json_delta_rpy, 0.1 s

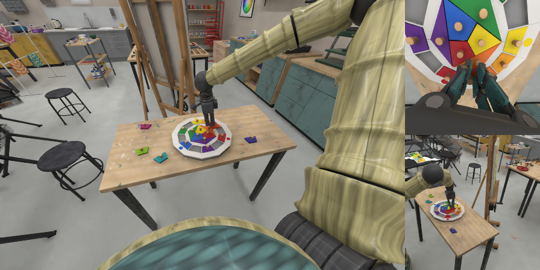R 668 -282 894, 3 -17 -99, 93 -35 9, 13. Base. Head -21 43. Camera 127 -31 1349, 68 -26 -68, -36 -93 0

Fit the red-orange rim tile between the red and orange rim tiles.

{"arm": {"position": {"x": -2.5, "y": -13.4, "z": -3.4}, "rotation": {"roll": -1.1, "pitch": 0.0, "yaw": -3.0}, "grip": 0.00}}
